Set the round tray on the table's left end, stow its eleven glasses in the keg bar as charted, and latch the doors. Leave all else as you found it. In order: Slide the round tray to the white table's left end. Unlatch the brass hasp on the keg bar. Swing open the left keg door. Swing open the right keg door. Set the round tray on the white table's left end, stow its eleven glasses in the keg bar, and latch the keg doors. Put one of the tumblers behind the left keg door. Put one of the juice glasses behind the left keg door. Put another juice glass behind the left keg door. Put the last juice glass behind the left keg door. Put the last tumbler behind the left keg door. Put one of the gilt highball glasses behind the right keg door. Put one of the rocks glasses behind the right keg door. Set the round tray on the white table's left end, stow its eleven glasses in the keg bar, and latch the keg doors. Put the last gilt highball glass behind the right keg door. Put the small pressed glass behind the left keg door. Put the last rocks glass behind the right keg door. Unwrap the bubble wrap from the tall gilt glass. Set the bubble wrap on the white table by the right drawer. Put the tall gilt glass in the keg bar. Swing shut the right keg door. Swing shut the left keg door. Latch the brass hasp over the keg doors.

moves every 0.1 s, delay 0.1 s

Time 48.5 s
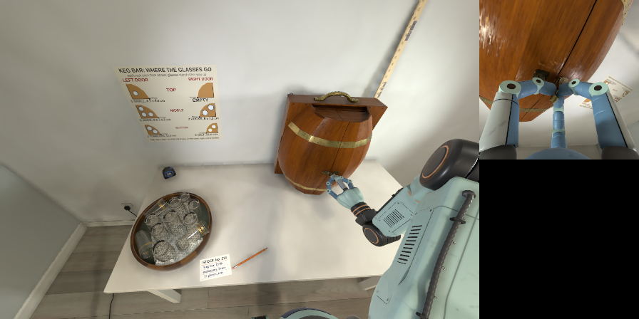C543 R602636370474500596404500474000t500486631i505502633m495501632e602552299 E497543

R492500493
R491499493500499500500
R490499492t500513491m519492482
R491498493
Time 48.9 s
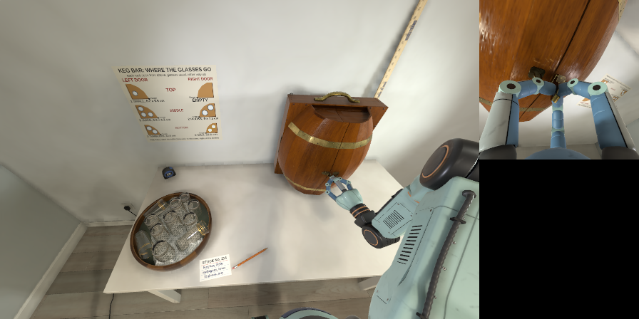C543 R599636367473500596404500473000t500486631i505501633m495500632e601551299 E497543

R496499496500499500500
hold
hold
hold
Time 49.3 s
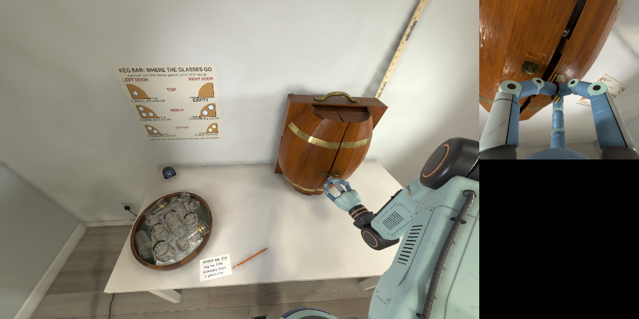C543 R598636366472500596404500472000t500487631i505501633m495500632e601551299 E497543

R494500495
R489500491
R486500490
R486500491
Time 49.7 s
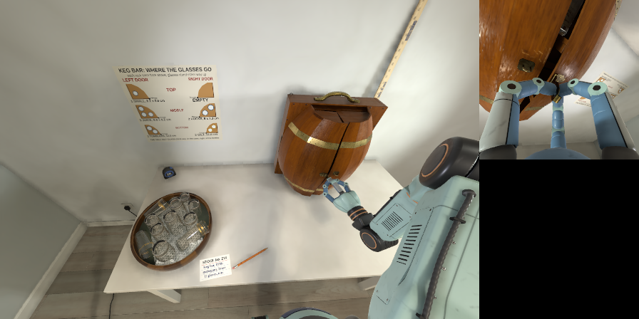C543 R595636364472500596404500472000t500487631i505501633m495501632e601550300 E497543

R486500492
R487500492
R488500493
R490500495
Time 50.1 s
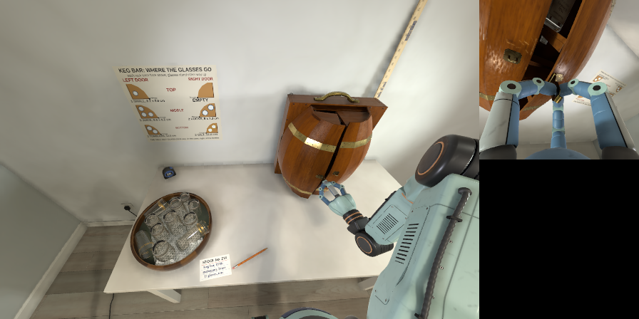C543 R589636361472500596404500472000t500487631i505501633m495501633e599550301 E497543

R494500497
hold
hold
hold
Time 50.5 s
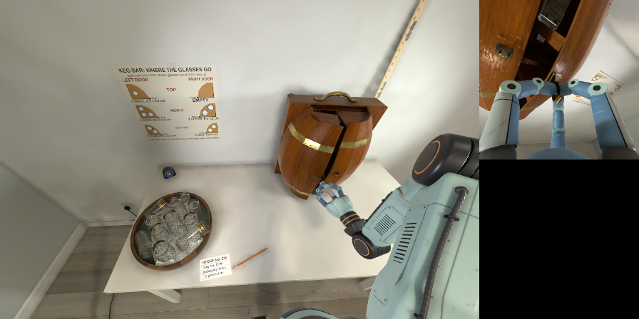C543 R587636360472500596404500472000t500487631i505502633m495501633e598550301 E497543

Rt500510493i483492484m516492484
Rt500501498i497499493m503500493
Rt500490501i513509499m487509499
Rt500485503i519512500m481512500
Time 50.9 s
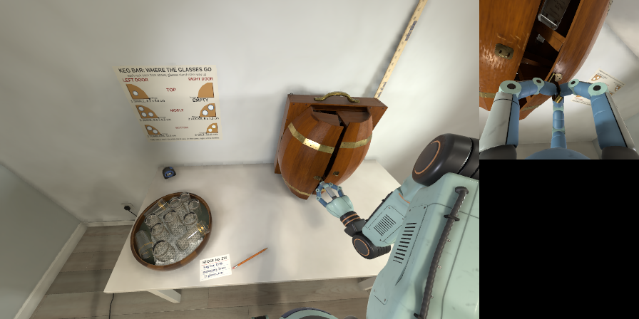C543 R587636360472500596404500472002t500486631i506503632m494502631e598550301 E497543

Rt500486503
Rt500493501
Rt500499500
hold
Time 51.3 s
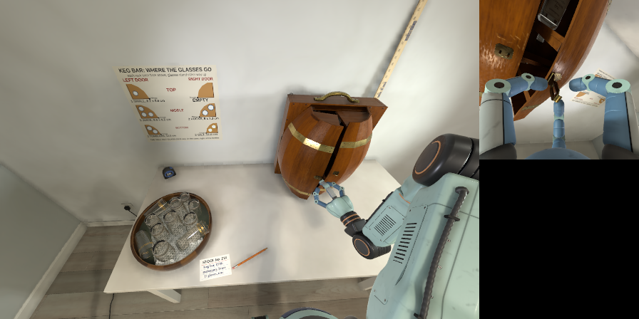C542 R587636360472500596404500472039t500471633i524513633m477513632e598550301 E497543

Rt500501499
hold
hold
hold
R500500509498499499500
